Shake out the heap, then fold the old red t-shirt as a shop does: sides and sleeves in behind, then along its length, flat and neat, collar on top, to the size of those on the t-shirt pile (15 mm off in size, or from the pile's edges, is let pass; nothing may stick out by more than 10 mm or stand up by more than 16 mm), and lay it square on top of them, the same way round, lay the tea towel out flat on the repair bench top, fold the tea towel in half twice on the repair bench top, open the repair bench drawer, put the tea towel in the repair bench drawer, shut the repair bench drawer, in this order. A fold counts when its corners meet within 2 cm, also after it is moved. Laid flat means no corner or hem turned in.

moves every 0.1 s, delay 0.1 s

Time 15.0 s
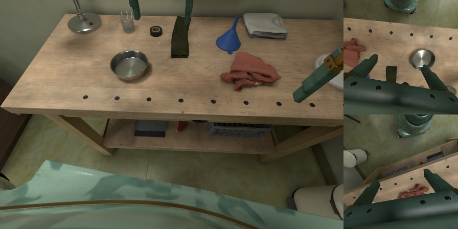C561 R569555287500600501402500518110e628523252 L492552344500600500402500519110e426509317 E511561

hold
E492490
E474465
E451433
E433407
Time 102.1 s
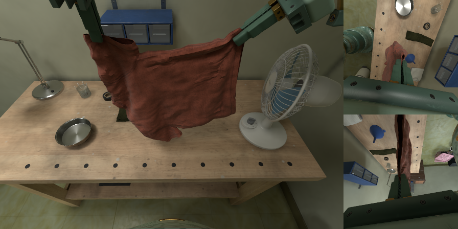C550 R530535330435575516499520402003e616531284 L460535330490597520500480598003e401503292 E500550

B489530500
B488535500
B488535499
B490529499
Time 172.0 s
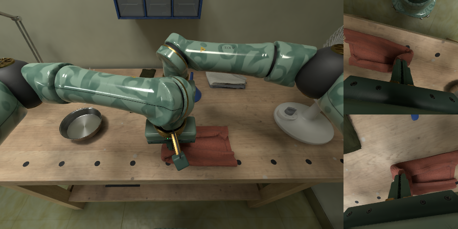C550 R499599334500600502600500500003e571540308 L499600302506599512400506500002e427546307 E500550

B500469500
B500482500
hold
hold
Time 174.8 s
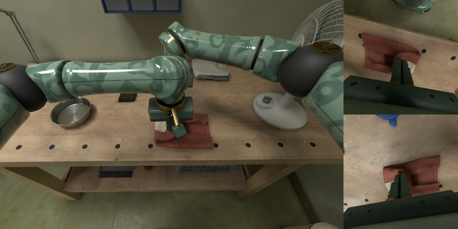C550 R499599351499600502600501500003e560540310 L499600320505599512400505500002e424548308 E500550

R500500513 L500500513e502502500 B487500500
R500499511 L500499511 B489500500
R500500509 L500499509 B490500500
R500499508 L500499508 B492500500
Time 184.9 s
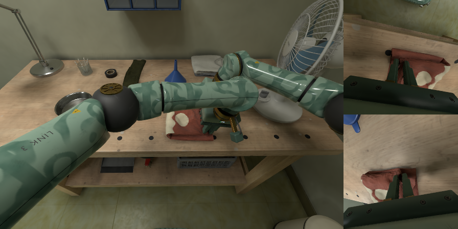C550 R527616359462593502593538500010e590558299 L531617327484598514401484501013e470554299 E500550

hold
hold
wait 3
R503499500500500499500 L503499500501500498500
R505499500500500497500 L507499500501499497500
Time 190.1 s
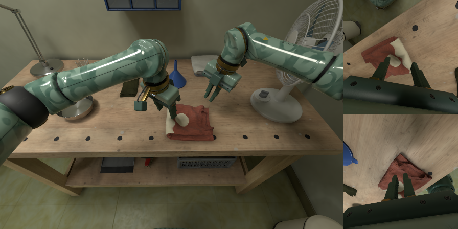C550 R531600355478598500571515431006e592547301 L494599335517598510428505569052e419559303 E500550

R493508502496518501500 L501508504502518499500
R494508502496518500500 L502508504502519499506e504514496
R494508502496518500500 L502508504502519499500
R493508503496518500495 L501508505502519499506
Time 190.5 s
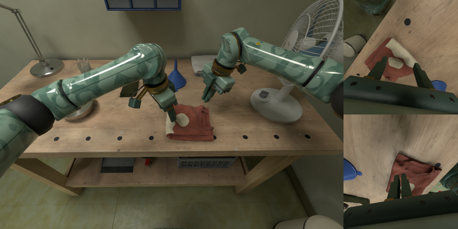C550 R528603356477597499549511413006e589550301 L495603337521598507450504586064e420565302 E500550

R493508503496518501500 L501508505502518500500
R493508502496518501500 L501508504502518500506
R494508502496518500500 L501507504502519499500
R494507503497518500500 L501507504501518499503
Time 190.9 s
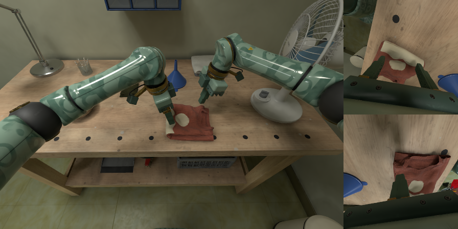C550 R525607358476597499523505403000e586553302 L496607340523597504476502597076e422568301 E500550

R495506502497515500500 L501506503501515500500
R497504501498510500500 L501504502501510500500
R498502500499505500500 L500502501501505500500
hold
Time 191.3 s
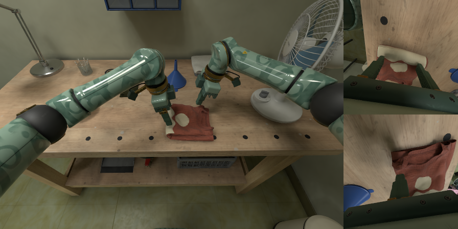C550 R523610359476597500501500400000e583556302 L496609341524597500498501600079e424570301 E500550

hold
hold
hold
R500502500 L500501499
R499504500 L500504500
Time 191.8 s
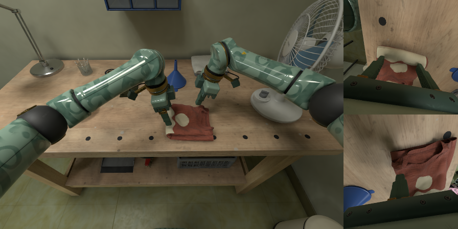C550 R523610359476597500500500400000e583556303 L496610341524597500500500600079e424570300 E500550

R499505500 L500506500
R499504500 L501505500
R499504499 L501505499
R499505499 L500505499
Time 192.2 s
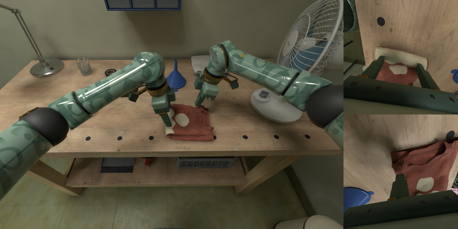C550 R523613359476597500500500400000e582557302 L496612342524597500500500600079e425571300 E500550

R499505499 L500505500
R499505500 L500505500
R500505500 L500505500
R500505500 L499505500
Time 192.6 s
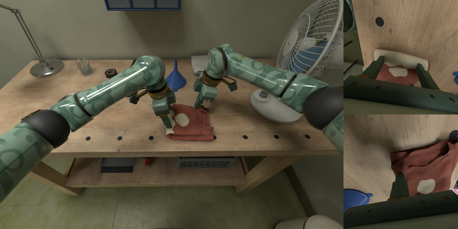C550 R522615359476597500500499400000e581558302 L496615342524597500500500600079e425573299 E500550

R499504500501500501500 L500505499
R499504499 L500506499
R500505499500500500500 L500506500
R499505500 L500505500
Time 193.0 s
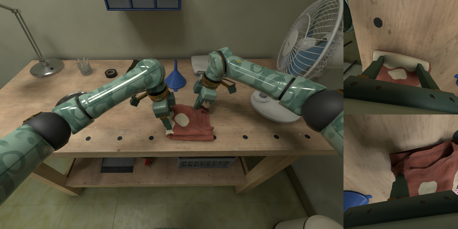C550 R522617359475597500500500400000e581560302 L496617342524597500500500600079e425574299 E500550

R499504500 L500504500
R499504500 L500504500
hold
L500501499
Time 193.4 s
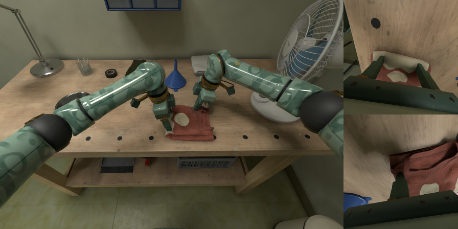C550 R522619359475597500500500400000e580561302 L496619342524597500500500600079e425575298 E500550

hold
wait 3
L500501500500501499500
R501500499 L500502500
R503500499 L499504500
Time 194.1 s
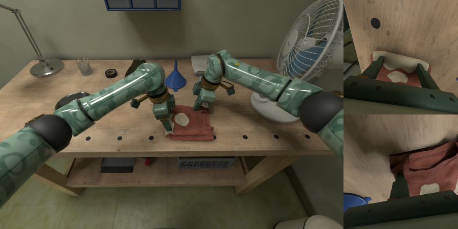C550 R522619359475597500500500400000e580561302 L496620342525597500500500600079e425575298 E500550

R504500499 L499504500
R504500499
R505500500 L500501500
R506500500
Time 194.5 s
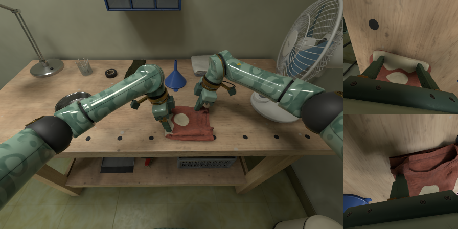C550 R523620359475597500500500400000e581561302 L496621342525597500501500600079e425576298 E500550

R506500499
R505500499
R505500500
R506500500500500499500
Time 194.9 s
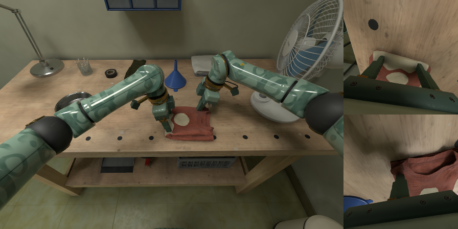C550 R525620359475597500500500400000e583561301 L496621342525597500500500600079e425576298 E500550

R506500499
R506499499
R506499500
R505500500
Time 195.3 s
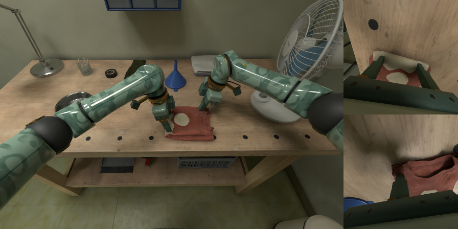C550 R528620359476597500500500400000e585561301 L496621342525597500500500600079e425576298 E500550

R505500500
hold
R502499499
hold
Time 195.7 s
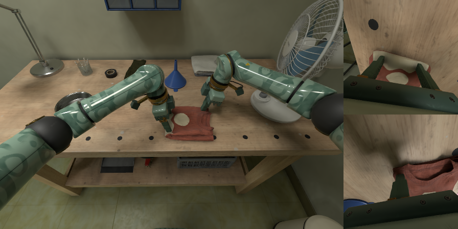C550 R530620359476597500500500400000e586560300 L496621342525597500501500600079e425576298 E500550

hold
R502499500
R503498500
R503495500
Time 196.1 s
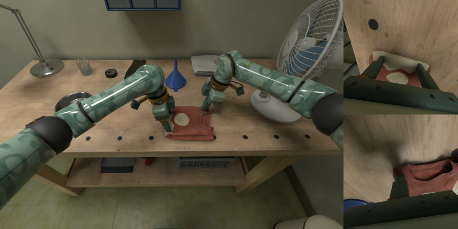C550 R530620359476597500500500400000e586560300 L496621342525597500501500600079e425576298 E500550

R502490498
R501483495
R500479491
R497484484
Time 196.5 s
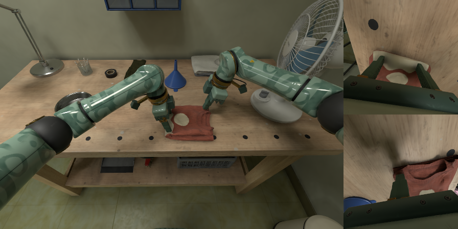C550 R531617358476597500500500400000e588558300 L496621342525597500500500600079e425576298 E500550

R493492476500500501500
R489496469e514507491
R487497465e512508491
R490499470
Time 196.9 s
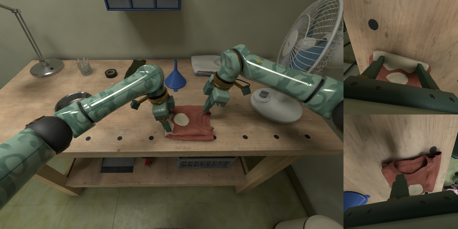C550 R529611349476597501500501400000e594558297 L496621342525597500500500600079e425576298 E500550

R495503478
R497511484
R499517488
R500516491
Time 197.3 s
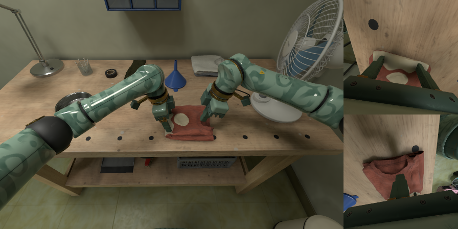C550 R526613338476597501500501400000e598561294 L496621342525597500500500600079e425576298 E500550

R500511492
R501507492
R503504493
R505503493
